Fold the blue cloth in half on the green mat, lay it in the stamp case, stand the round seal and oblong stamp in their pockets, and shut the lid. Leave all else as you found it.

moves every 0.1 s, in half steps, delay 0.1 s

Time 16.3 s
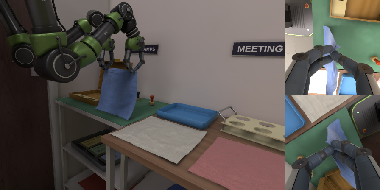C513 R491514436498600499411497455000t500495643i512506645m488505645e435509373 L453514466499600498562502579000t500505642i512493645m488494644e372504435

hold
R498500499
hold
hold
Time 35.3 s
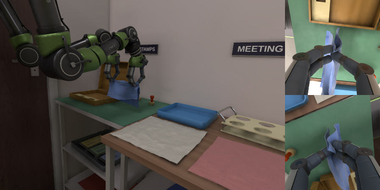C513 R492531454496600498420495440000t500493642i512507644m488507645e437508378 L457530483499600497560503580000t500507643i512494645m488493645e372504440

R431478591505536504500 L429482591507464485500
R423488602506540505500t500507497 L421488604510460485500
R420492608506542505500 L418494608510458485500
R419494609506544505500i500494498m500494498 L419494609511458483500
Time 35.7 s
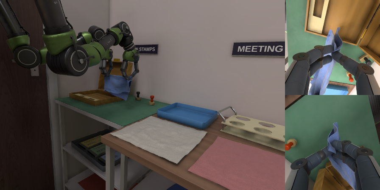C513 R481526469493600502410495457000t500493643i512507645m488507645e438505388 L446525498507600501543496590000t500507643i512494645m488493645e366506442

R420494608506544505500 L419496609511456483500
R420494608508544506500 L419496609511456483500
R420494608508544506500 L418496608510456485500
R422494606509542505500 L419496607510458485500
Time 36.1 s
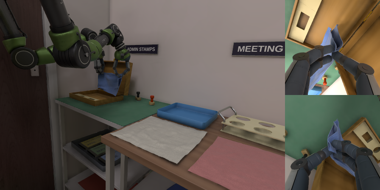C513 R467525488491599507402492482000t500493643i512507645m488508646e436499402 L432525518516598510516487598000t500507643i512494645m488493645e359507444

R429494597507540503500 L425494599510460485500
R438496583506536505500 L435496586510466488500
R454496563505526504500 L451496563508474491500
R470498540503518503500 L469496542505482494500
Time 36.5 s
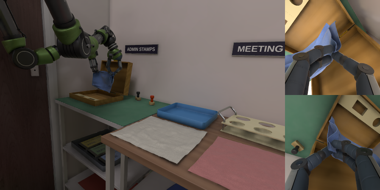C513 R454524507491599514401490506000t500493643i512506645m488509646e432490417 L419524536521596520491482598000t500506643i512494645m488491645e356507447

R488498518m500491496 L484496520
R497498503502504501500
L498498499502498501500m500508497
hold
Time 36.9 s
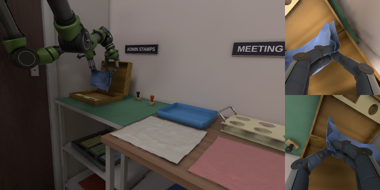C513 R449524513491598516402489514000t500493643i512506645m488509646e430486422 L414524542523595523483480597000t500506643i512494645m488491646e356507449

R504500495
hold
hold
hold
hold
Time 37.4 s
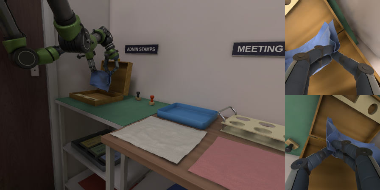C513 R449524513491598516402489514000t500493643i512506645m488510646e430486422 L414524542522595524482480596000t500506643i512494645m488491646e356507449

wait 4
R502506488 L496504489
R498512483 L491510482
R489524473 L483522471
R482534465 L476532460
R477544456500500500500 L469542452
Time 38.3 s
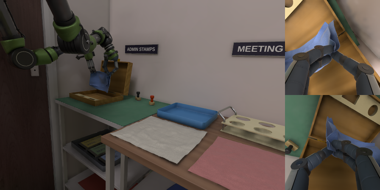C513 R448526511491598516402489514000t500493643i512506645m488510646e429488419 L412526540522595524482480596000t500506643i512494645m488491646e352508444

R477546456 L468546448
R478550457 L471548450
R483552463 L474550459
R490554474 L486552473502502501500
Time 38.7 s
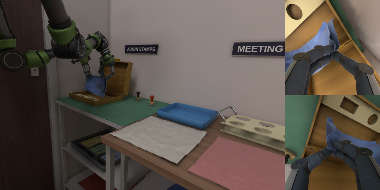C513 R444533505491598517402489514000t500493643i512506645m488509646e427493413 L407533532522595524482480596000t500506643i512494645m488491646e347510437

R499552486 L494550488
R503542493 L501542496
R505530497 L503530500500500500500
R505516497
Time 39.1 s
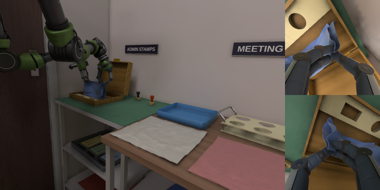C513 R442542503491598516402489514000t500493643i512506645m488509646e426495410 L406542530522594524483479596000t500506643i512494645m488491646e343510433

hold
hold
hold
R503492493 L499490494
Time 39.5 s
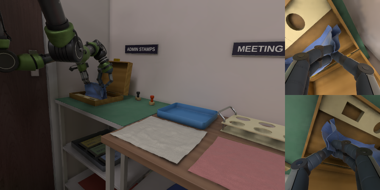C513 R442544503491598516402489514000t500493643i512506645m488509646e426495410 L406544530522594524482479596000t500506643i512494645m488491646e343510433

R502482491 L499480494
R499466486 L496466492
R492458481 L493458487
R487462474 L486462479
